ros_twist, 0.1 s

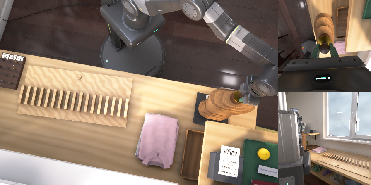R 730 36 458, 0 0 -100, 63 -77 0, 32. Base. Camera 623 -439 1478, -16 14 -98, 62 78 1

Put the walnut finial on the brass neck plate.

twist: {linear: {x: 0.003, y: -0.001, z: 0.000}, angular: {x: 0.00, y: 0.00, z: -1.92}}
gripper: {position: 0.000}
cmd_vel: {linear: {x: 0.000, y: 0.000}, angular: {z: 0.00}}
